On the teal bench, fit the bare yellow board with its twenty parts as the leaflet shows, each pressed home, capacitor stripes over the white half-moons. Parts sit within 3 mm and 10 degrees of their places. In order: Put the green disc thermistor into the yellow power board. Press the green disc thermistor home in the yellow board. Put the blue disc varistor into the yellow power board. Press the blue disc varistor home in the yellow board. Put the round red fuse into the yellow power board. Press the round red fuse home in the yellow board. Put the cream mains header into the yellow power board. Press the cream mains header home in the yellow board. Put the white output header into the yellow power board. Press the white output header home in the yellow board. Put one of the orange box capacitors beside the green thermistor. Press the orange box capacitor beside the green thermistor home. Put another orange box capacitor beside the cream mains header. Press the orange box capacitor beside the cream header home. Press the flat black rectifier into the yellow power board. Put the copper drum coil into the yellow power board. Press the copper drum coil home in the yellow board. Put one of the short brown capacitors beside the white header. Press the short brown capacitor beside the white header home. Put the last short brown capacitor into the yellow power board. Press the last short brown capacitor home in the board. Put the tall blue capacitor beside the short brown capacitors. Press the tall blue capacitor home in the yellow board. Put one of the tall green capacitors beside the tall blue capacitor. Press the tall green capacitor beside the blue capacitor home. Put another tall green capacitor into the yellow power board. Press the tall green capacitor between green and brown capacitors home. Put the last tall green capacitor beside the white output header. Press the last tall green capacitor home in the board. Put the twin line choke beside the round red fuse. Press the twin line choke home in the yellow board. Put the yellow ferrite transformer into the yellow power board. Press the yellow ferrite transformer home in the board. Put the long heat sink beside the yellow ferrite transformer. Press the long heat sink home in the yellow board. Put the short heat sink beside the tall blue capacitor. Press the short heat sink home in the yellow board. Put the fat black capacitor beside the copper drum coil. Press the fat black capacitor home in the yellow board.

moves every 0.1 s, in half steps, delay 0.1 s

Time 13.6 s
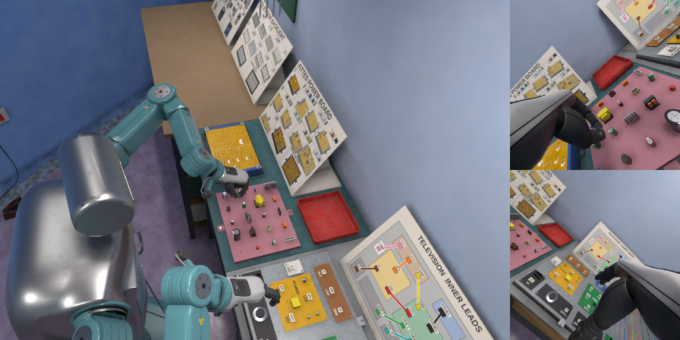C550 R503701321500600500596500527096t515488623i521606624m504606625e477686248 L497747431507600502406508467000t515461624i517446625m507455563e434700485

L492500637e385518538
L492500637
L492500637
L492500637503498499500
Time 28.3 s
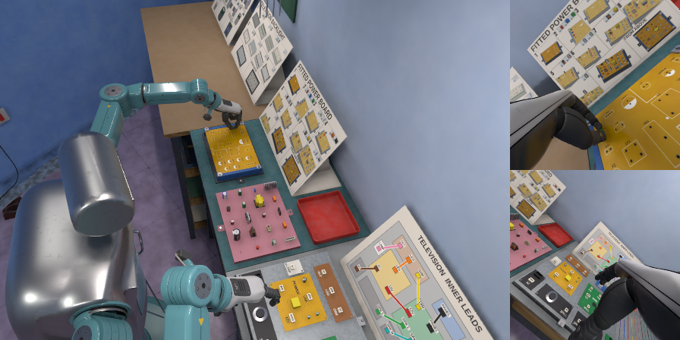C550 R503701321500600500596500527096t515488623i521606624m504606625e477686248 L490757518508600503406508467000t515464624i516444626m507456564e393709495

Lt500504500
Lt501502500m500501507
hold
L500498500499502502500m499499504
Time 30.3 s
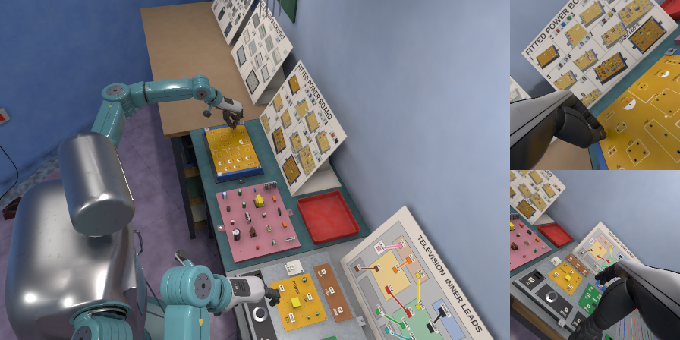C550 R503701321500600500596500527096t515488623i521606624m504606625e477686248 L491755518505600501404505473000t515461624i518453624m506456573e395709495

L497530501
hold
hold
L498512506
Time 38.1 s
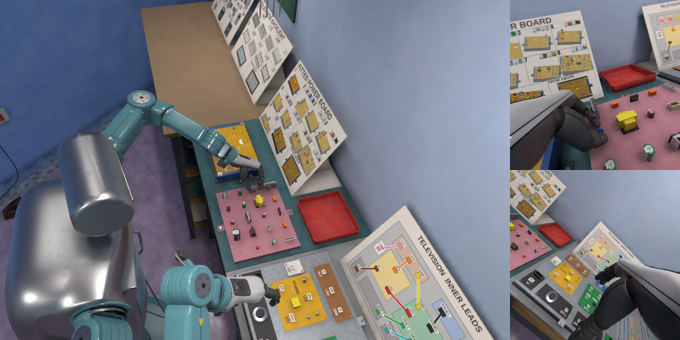C550 R503701321500600500596500527096t515488623i521606624m504606625e477686248 L511761445521587455407503463006t516468625i516438625m506456574e414714493

Lt499493499i500505500
hold
Li500505500
Lt500496500i501505500
Li501505500
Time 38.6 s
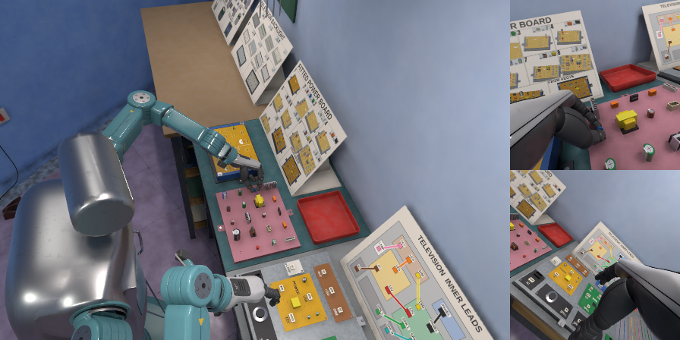C550 R503701321500600500596500527096t515488623i521606624m504606625e477686248 L511761445521587455407503463000t515462624i516443626m506456574e414714493

Lt500501500i500502499
Lt501497499i501505498m500500499
Lt501492497i501508497m500500497
L500496500t501493497i501506498
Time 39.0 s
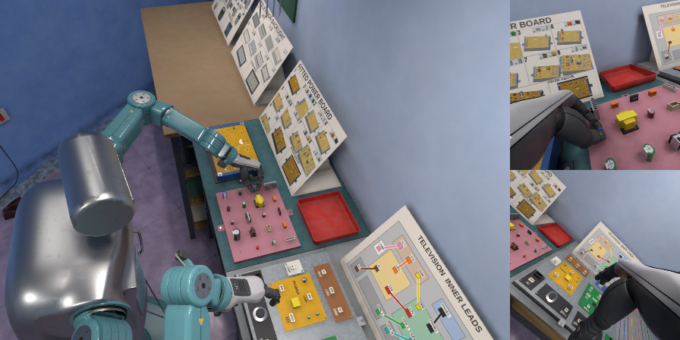C550 R503701321500600500596500527096t515488623i521606624m504606625e477686248 L511761445521587455407503463000t515462624i516445625m506456574e414714493

L500488500t500495498i500503499m500500497
L500474500t500496499m500500497
L500460500m500500497
L499462502i501504499m500500497
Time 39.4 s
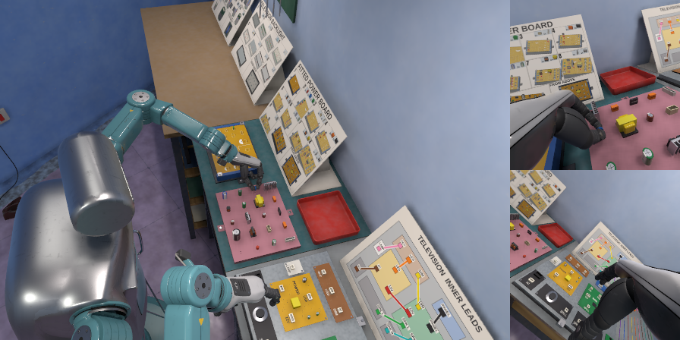C550 R503701321500600500596500527096t515488623i521606624m504606625e477686248 L511758445521586454407503463000t515461624i516445625m507456570e414714493

L500478500
hold
hold
hold
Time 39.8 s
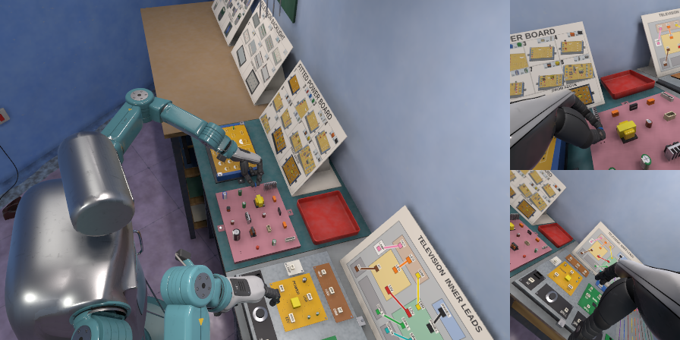C550 R503701321500600500596500527096t515488623i521606624m504606625e477686248 L511754445521587455407503463000t515461624i517445626m507456567e414712493

L492486519
L485474542
L472476575
L460486603
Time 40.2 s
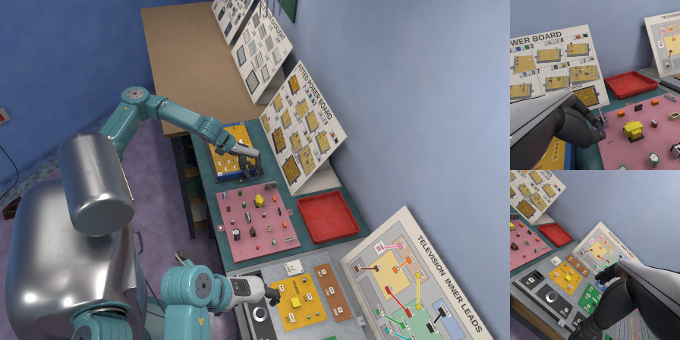C550 R503701321500600500596500527096t515488623i521606624m504606625e477686248 L509750451521587455407504463000t515461624i517445626m507456567e410711494

L453494621
L450498629t501495498m500500499
L449500630500498500500t501494498i500506498
L451500631t501493498i501507498m500500498
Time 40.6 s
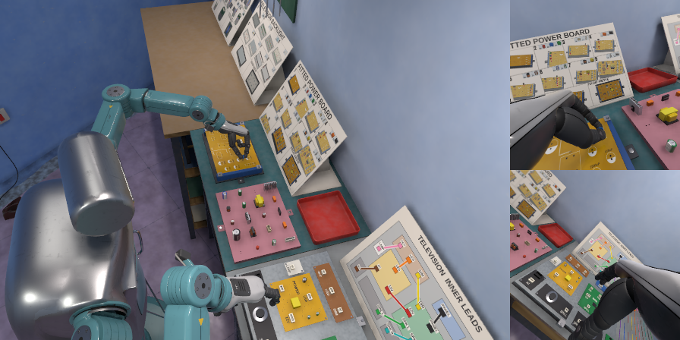C550 R503701321500600500596500527096t515488623i521606624m504606625e477686248 L499749476521586454407504463000t515461624i517445626m507456567e395710495

L452502629t501492497i501508497m500500497
L451500627t501491497i501509497
L454504617t502490497m500499498
L460508603500498500500i502509497
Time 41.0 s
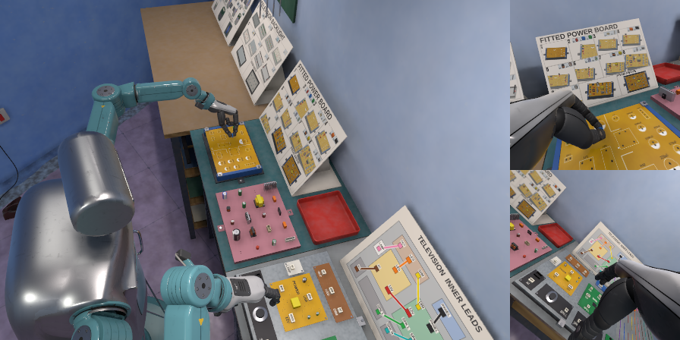C550 R503701321500600500596500527096t515488623i521606624m504606625e477686248 L488749503522586454407503462000t515461624i516446625m507456564e387709494

L473522571
L483528543m500500499
L492528519502500501500
L498522506t501492497i501508497
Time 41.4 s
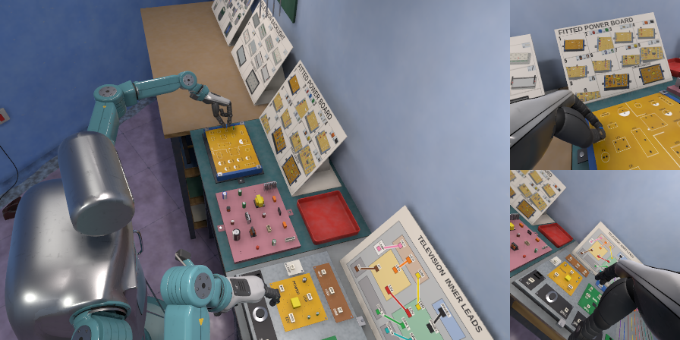C550 R503701321500600500596500527096t515488623i521606624m504606625e477686248 L483753517522586454408503462000t516460624i517445626m507455563e388710494

L500518500t501496498i500505498
L500512500t501497499i500504499m500501502
L501506498m500501503
hold
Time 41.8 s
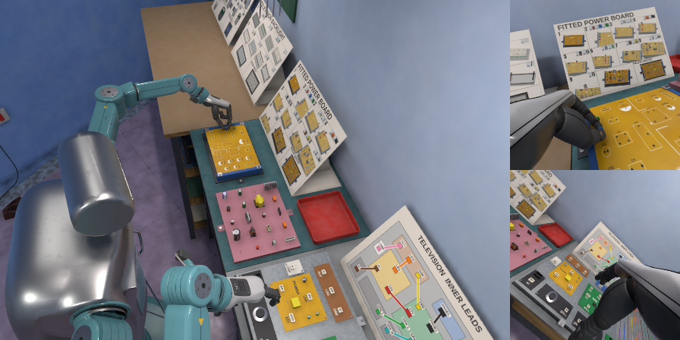C550 R503701321500600500596500527096t515488623i521606624m504606625e477686248 L483757517522586455408503462000t516461624i517445626m507456564e388710494

L500500500m500500502
hold
hold
Lt500498499i500502499
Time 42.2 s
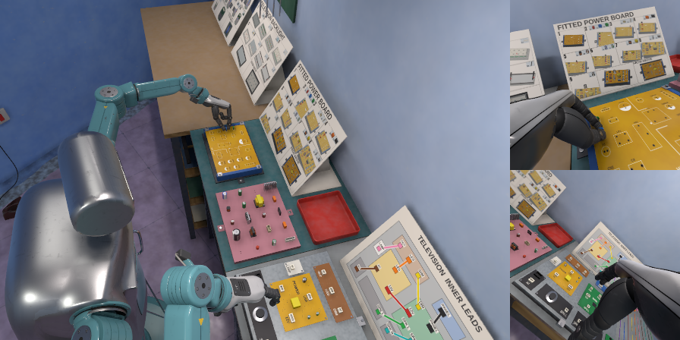C550 R503701321500600500596500527096t515488623i521606624m504606625e477686248 L483757517522586455408503462000t516462624i517445626m507456566e388710494

L500502500t500499500i500499500
Lt500501500m500500499
Lt500502500i500498500
Lt500503500i500498500
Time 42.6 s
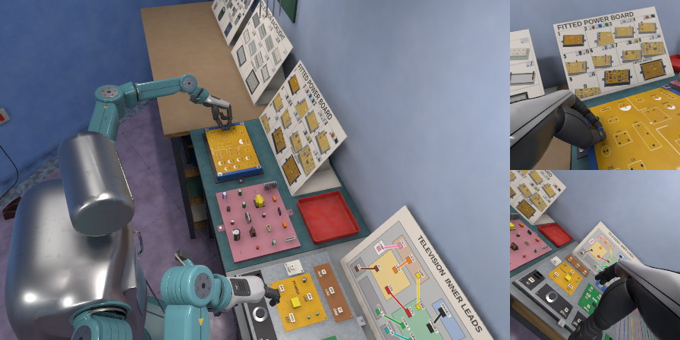C550 R503701321500600500596500527096t515488623i521606624m504606625e477686248 L483757517522586455408504462000t516463624i516444626m507456566e388710494

Lt500503500i499497500
Lt500503500i499495500m500500502
hold
Lm500500502
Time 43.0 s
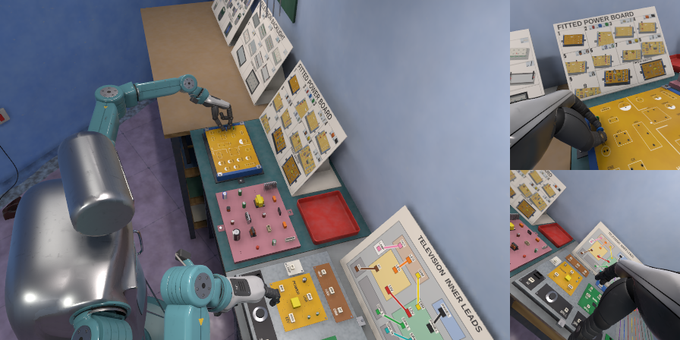C550 R503701321500600500596500527096t515488623i521606624m504606625e477686248 L483757517522586455408503462003t515466624i516441626m507456566e388710494

Li500499500m500500502
L501498498510502502500m500501501
L504494495529506509500
L506490491542508515500
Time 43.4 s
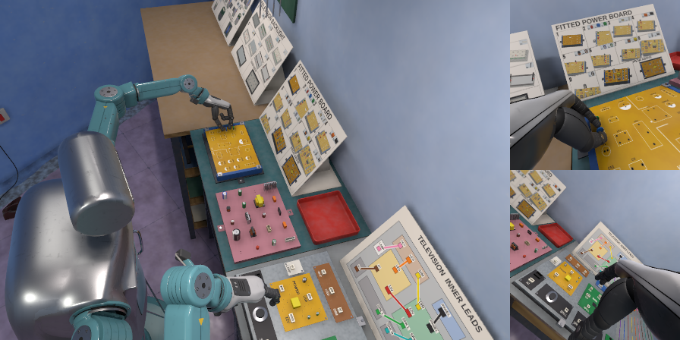C550 R503701321500600500596500527096t515488623i521606624m504606625e477686248 L483757517520589459407504463004t516466624i516439626m507456569e388710494

L504488491546508514500m500500502
L503488493546508514500
L503490493546508514500m499499503
L503494493536506512500t499496500i500506500m499500504
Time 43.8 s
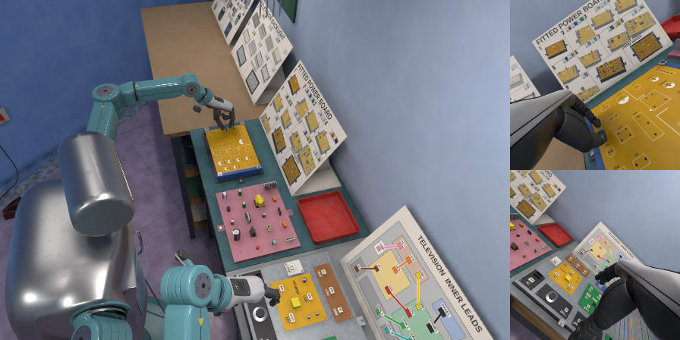C550 R503701321500600500596500527096t515488623i521606624m504606625e477686248 L483755516508599489405505470004t516467624i516439626m507456570e387709494

L502496496517504505500
Lt500496500i501506500
L499500502500500500500t500496500i501507499
Lt500496500
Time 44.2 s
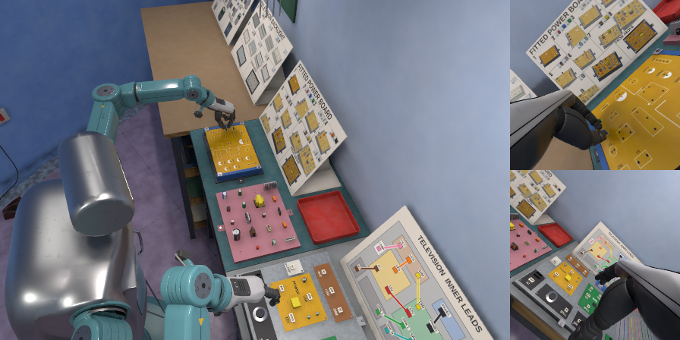C550 R503701321500600500596500527096t515488623i521606624m504606625e477686248 L483754516504600501404505473000t515463624i516445626m506457574e388709494

Lt500496500
L500504500t501495498i501506498
L500508500t502484493i503517492m500500498
L500514500t503474487i505527486m501500497
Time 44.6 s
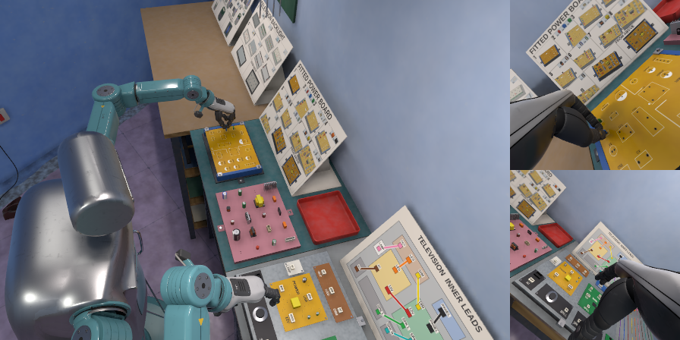C550 R503701321500600500596500527096t515488623i521606624m504606625e477686248 L483755516504600501404505472000t515461624i517448625m506457574e388709494

L500522500t504472486i505528484
L500524500t503475488i503525487m500500497
Lt503480491i503519490m500500497
Lt503483493i502514493m500500497
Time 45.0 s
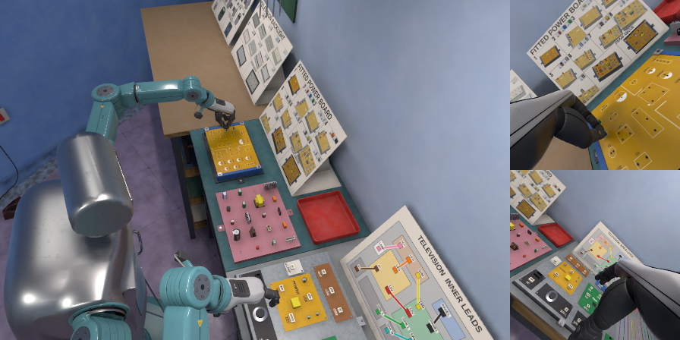C550 R503701320500600500596500527096t515488623i521606624m504606625e477686248 L484755516506600501404506472000t514460623i518453624m506456570e388709494

L497526503t504480492i503515492m500500497
Li503516492m500500497
L497522501t504478491i502517491
L497512503m500499498
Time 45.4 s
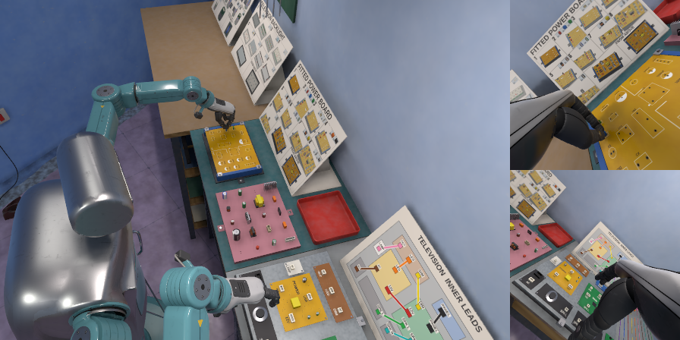C550 R503701320500600500596500527096t515488623i521606624m504606625e477686248 L484755516506600501404506472000t513461624i518454623m506456566e388709494

L497500503t503484494i502512494
L497498503t502495499i500502499m500500502
Lt502504501i498493501m500501505
Lt503508500i498487501m500501507
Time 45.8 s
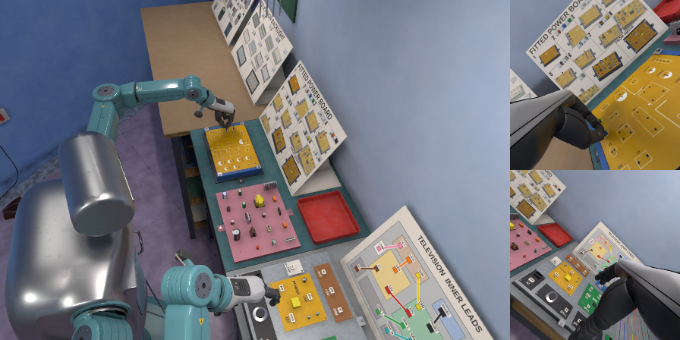C550 R503701321500600500596500527096t515488623i521606624m504606625e477686248 L483754516504600501404504472000t512461624i518452624m506456566e388709494

Lt503506500i498488501m500500506
Lm500501503
Lm500500502
L501504498501496498500
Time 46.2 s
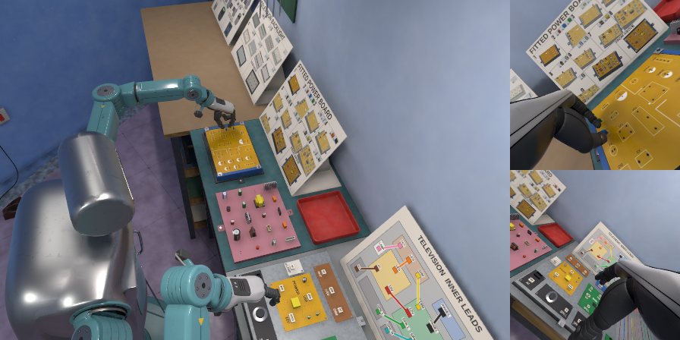C550 R503701321500600500596500527096t515488623i521606624m504606625e477686248 L483754516504600501404504472004t515467624i516440625m506457573e388709494

L501508498502494496500
L499512497502492496500
L498512499500492496500m500500501
hold
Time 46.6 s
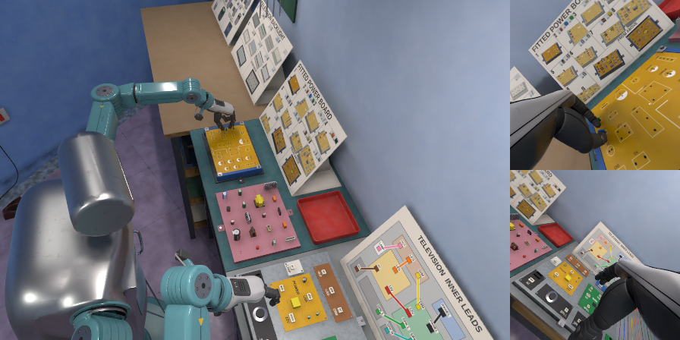C550 R503701321500600500596500527096t515488623i521606624m504606625e477686248 L483756516506600502405507468005t515467624i516439625m506457574e387709494

L500502500
hold
Lt500496500i500504500
hold
hold
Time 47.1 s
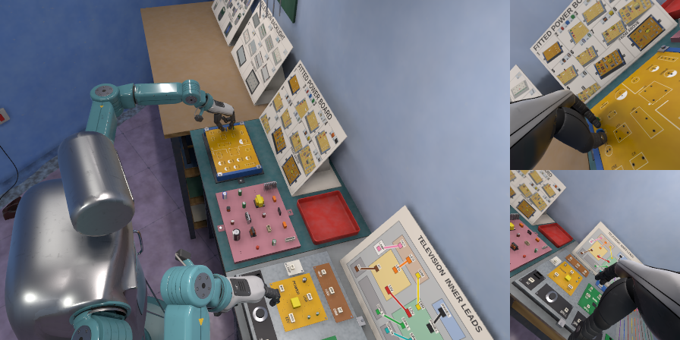C550 R503701321500600500596500527096t515488623i521606624m504606625e477686248 L483757516507600502406508467002t515466624i516441625m506457574e386709494

Lt500496500i501504500
hold
Lt500501500i501504500
Li500504500
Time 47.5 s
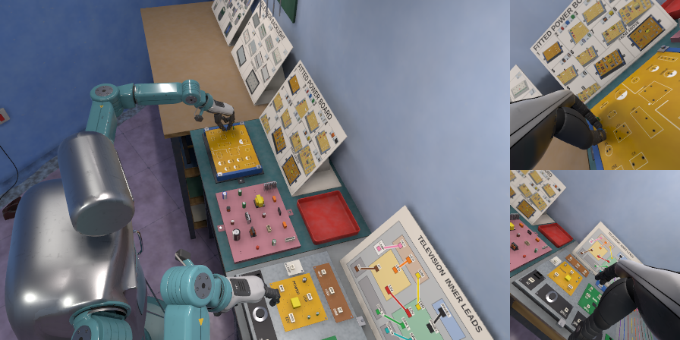C550 R503701321500600500596500527096t515488623i521606624m504606625e477686248 L483757516507600502406508467000t515463624i517445625m506457574e386709494

Lt500497499i500502499
Lt501492498i501505497m500500498
Lt501488497i502508496m500500497
Lt501490497i502509497m500500497
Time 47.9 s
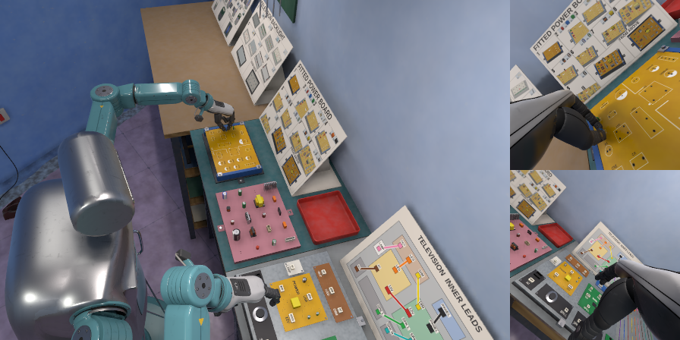C550 R503701321500600500596500527096t515488623i521606624m504606625e477686248 L483757516507600502406508467000t515462624i517446625m506457574e386709494

L500496500i501509497m500500497
Lm500500497
Lm500500497
L500496500m500500497
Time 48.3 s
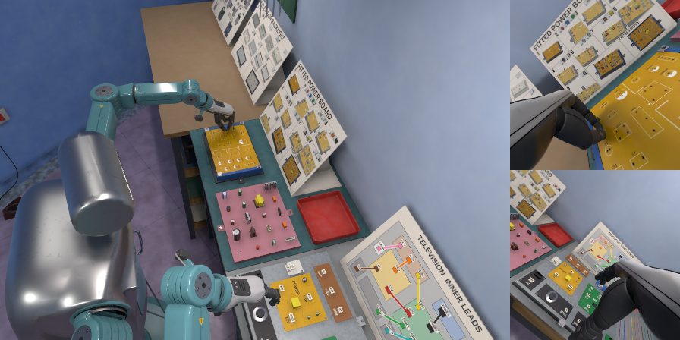C550 R503701321500600500596500527096t515488623i521606624m504606625e477686248 L483757516507600502406507467000t515462624i517447625m507457570e386709494

hold
Lm500500497
Lt501493498i501507498
Lt500498499i500502499m500500501
L500498500t500501500i500499500
Lt500501500i500499500
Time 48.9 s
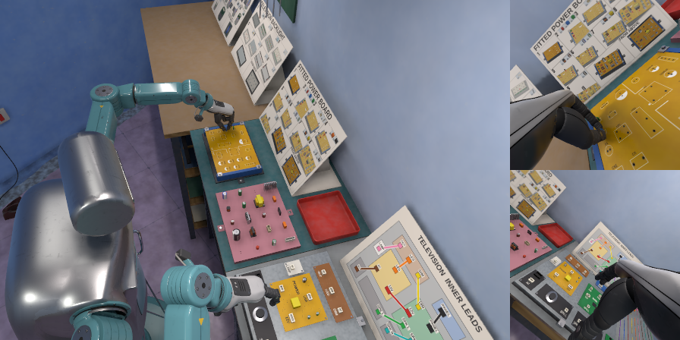C550 R503701321500600500596500527096t515488623i521606624m504606625e477686248 L483756516507600502406508467000t515463624i516446625m507457567e386709494

Lt500501500i500498500
Lt500502500i500497500
Lt500503500
Lt500502500i499497500m500500501
Li499497500m500500502
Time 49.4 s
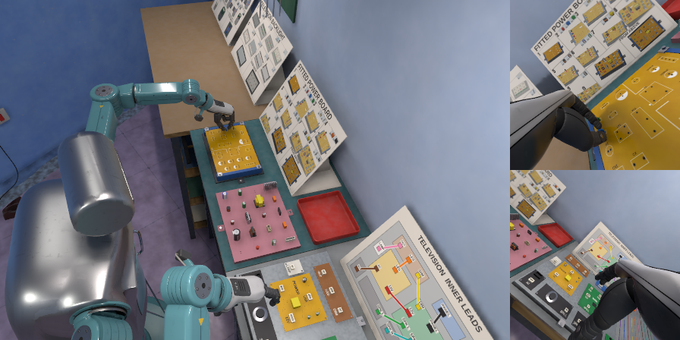C550 R503701321500600500596500527096t515488623i521606624m504606625e477686248 L483756516508600502406508467001t515466624i516443625m507456568e386709494

Lm500500502
L501498498t500502500i499496500m500500502
L502484494t500504500i499495500m500500502
L505472483500502500500m500500502
L511474453500506500500m500500502
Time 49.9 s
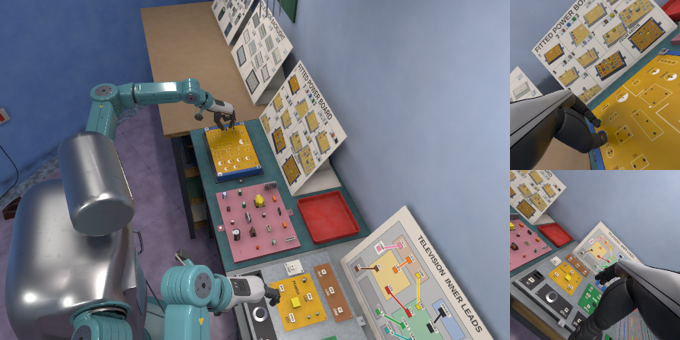C550 R503701321500600500596500527096t515488623i521606624m504606625e477686248 L484754515508600502406508467007t515469624i515438625m507456571e386709494

L517484421502510501500m500500502
L524492393500514500500
L529498376499516502500m499500502
L529500369499518502500
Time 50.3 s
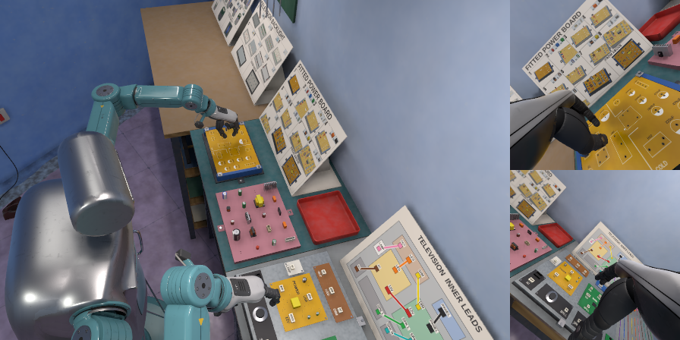C550 R503701321500600500596500527096t515488623i521606624m504606625e477686248 L488751497508600502404508475009t515470624i515436625m507456573e388709494

L530500368500518500500
L530500368500518500500e562504501
L529500369499518502500
L529498369499518502500
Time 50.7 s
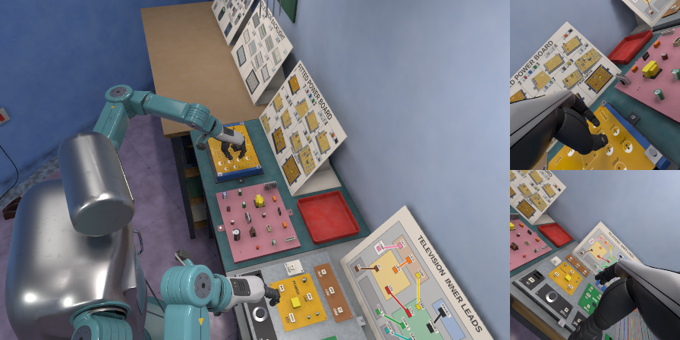C550 R503701321500600500596500527096t515488623i521606624m504606625e477686248 L494751469507600501401507487009t515470624i515436625m506456575e398710495

L529500369497516501500
L529500369500516500500
L532500368500518500500e603506471
L532500368500518500500e608502458
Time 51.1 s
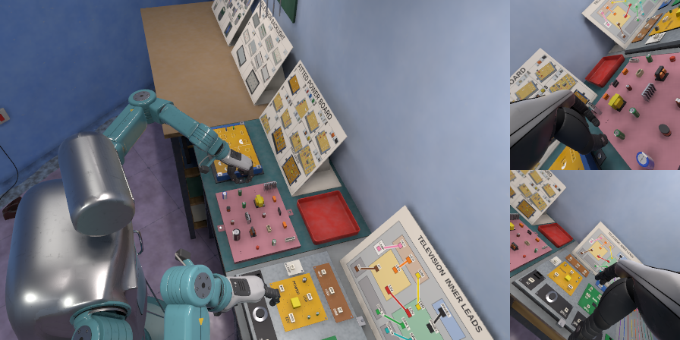C550 R503701321500600500596500527096t515488623i521606624m504606625e477686248 L501751442507600500400507499009t515470624i515436625m506456575e417713492

L529500369500518500500e605504450
L529502369500518500500e601506442
L531500370500516500500e600504430
L527500375500516500500e591502425
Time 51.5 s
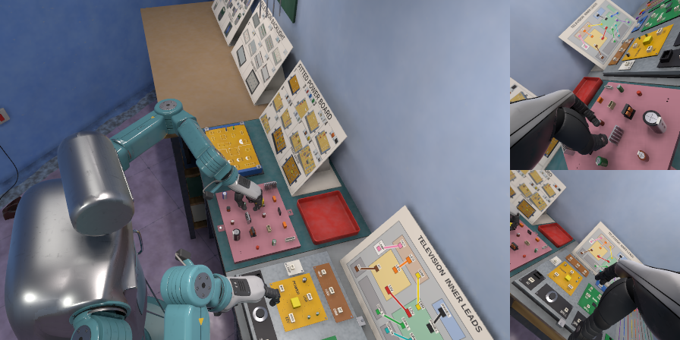C550 R503701321500600500596500527096t515488623i521606624m504606625e477685248 L508751414506600500401506512009t515470624i515436625m506456575e440713482

L525500385498516499500e576500425
L521500407498512499500
L515498432500508500500
L508500464500506500500
